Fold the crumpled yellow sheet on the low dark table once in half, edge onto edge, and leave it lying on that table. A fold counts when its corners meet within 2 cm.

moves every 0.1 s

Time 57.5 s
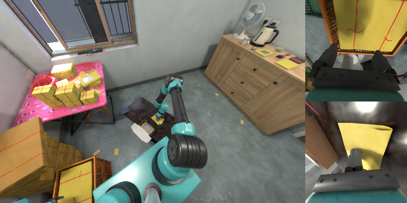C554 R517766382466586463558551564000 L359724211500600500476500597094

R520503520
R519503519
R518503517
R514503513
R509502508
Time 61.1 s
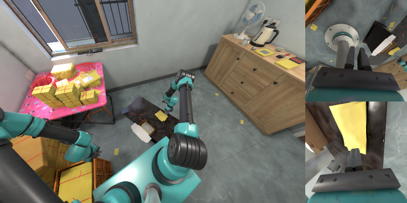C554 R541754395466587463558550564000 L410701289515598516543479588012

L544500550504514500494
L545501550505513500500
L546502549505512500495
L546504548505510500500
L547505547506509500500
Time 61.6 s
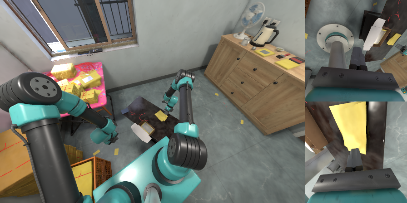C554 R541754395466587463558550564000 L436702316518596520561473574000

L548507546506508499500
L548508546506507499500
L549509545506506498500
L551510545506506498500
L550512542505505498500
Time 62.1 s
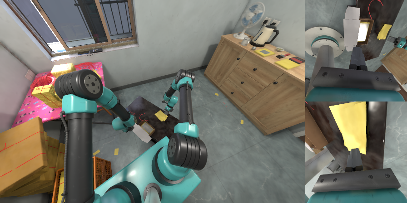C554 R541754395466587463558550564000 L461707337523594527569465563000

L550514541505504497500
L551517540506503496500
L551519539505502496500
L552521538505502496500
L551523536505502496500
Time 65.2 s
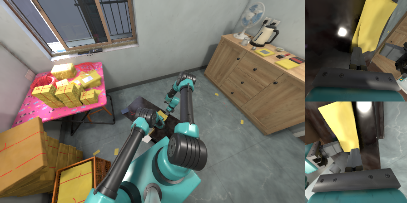C554 R545759396464587465563550560000 L530765381544581540560441554000

R504505502500503500500 L500505500
L500503500
hold
hold
R499503498
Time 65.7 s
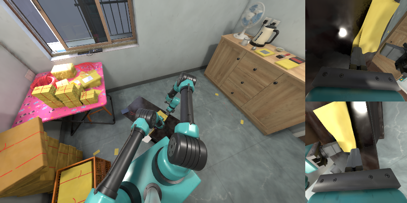C554 R546760397463587466564550558000 L530766381544581540560441554000

R498505497
R497505497
R496505498
R496504497
R496503496
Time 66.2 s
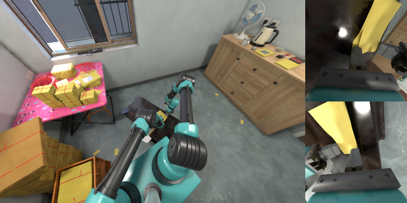C554 R544762395463587466564550558000 L530766381544581540560441554000

R496502496
R496502497
R497502497
R497503497
hold
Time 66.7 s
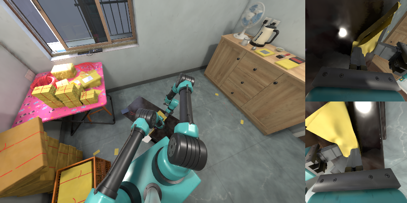C554 R542763394463587466564550558000 L530766381544581540560441554000

R498502499
hold
hold
hold
R500502499
R499504499
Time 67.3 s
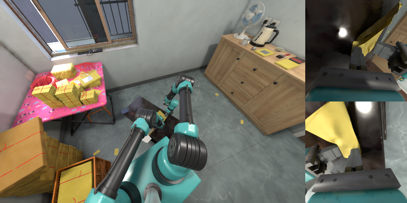C554 R542764393463587466564550558000 L530766381544581540560441554000

R499504499
R499504499
R500505500
R500505500
hold
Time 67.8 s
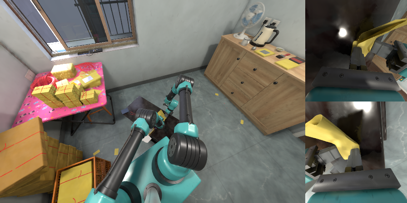C554 R542766393463586466564550558000 L530766381544581540560441554000

L499501499
L498498497
R499503499 L497494496
L496489495
L496485495
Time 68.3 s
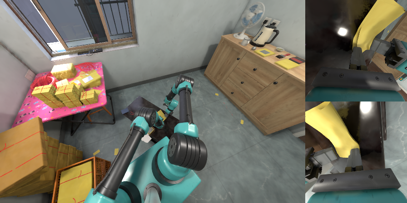C554 R542766393463587466564550558000 L529763379544581540560441554000

L497484495
L499485496
L500490497
L500494499
hold
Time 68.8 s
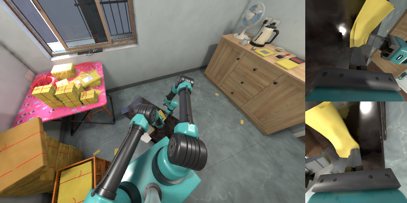C554 R542766393463587466564550558000 L528757378544581540560441554000

hold
hold
R500500499 L498498500500500500514
R500497500 L496495500500500500528
R500492501 L493492500499500501500
R500486501 L490490500499500501530
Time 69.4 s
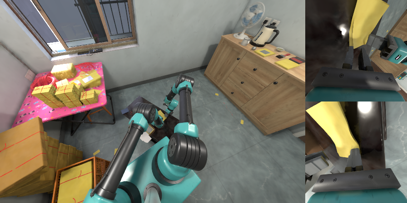C554 R542764393463587466564550558000 L527755378543581539560442555022

R498481503 L488487500499500501500
R496479507 L486484501499500501526
R493481509 L485483501499500501500
R492484510 L485484501499500502522
R493488508 L487486500
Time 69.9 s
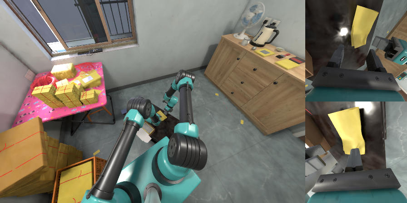C554 R539754397463587466564550558000 L519747378541583538561444556066

R496493505 L490488500499500501519
R498497503 L493493500
R499499501 L496496501499500500514
L497498500
R500500500
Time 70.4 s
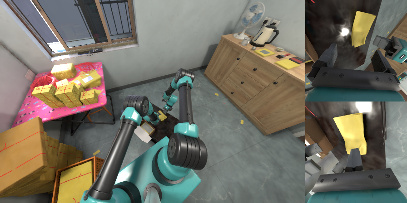C554 R538752398463587466564550558000 L515743378541584537562445556094

hold
hold
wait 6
R501495501500500500510 L500494500
R502489502500500500520 L499487499
R504483502 L498475499
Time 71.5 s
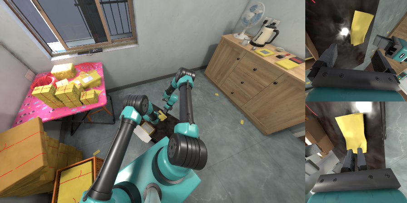C554 R538750399463587466564550558011 L515740378541584537562445556094

R505480502501500499523 L496466498
R506478503 L494456497
R505479503500500500518 L492451494500500501500
R505479503500500500500 L485453489499500502500
R505478502500500499518 L477458483498500502500
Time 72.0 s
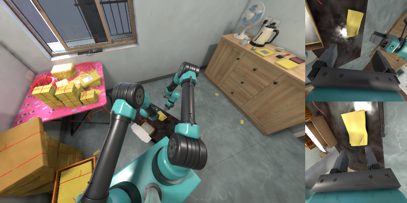C554 R541737400464587468565549559051 L509715373539585536563447557094

R505478502 L469469476498500503500
R505478503500500500518 L462478471498500504500
R505479504501500500500 L459486469497500504500
R505479503501499499517 L458489468497500504500
R505478502 L458491468497499505500
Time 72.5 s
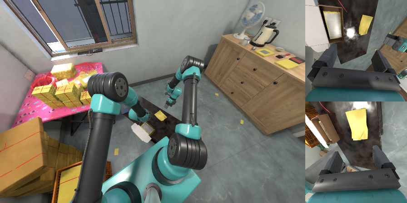C554 R544727401465588468565547559082 L491705359534588533565452559094

R505479502500500500512 L458491468497499505500
R504483502 L457490467497500505500
R503487502 L457491468497500505500
R502493501 L461492471497500504500
L468493476497500503500
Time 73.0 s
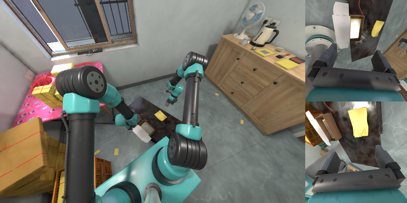C554 R546718402465588468565547559094 L467699341526592529569461561094

L477495482498499503500
L487498490
L494500495499500501500
hold
hold
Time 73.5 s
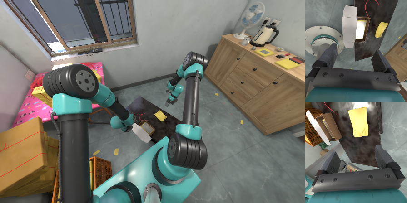C554 R546718402465588468565547559094 L461698337524593528569464562094

L500500500
hold
hold
hold
hold
